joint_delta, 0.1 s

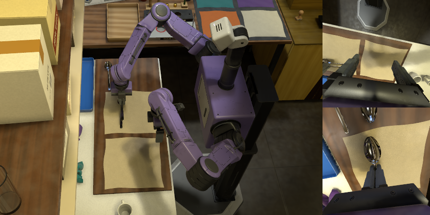R joints 121 36 58 105 -43 -87 -4, 480 -132 55, 0 0 -100, -100 3 0, 6. L joints 136 46 73 127 93 104 -137, 339 116 177, 0 0 -100, 0 100 0, 94. Torso joints 742. Base. Camera 494 979 1540, -11 -58 -81, -99 10 6

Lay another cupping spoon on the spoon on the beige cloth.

R468466502477476527508501 L500500501500501500500500 B500500500
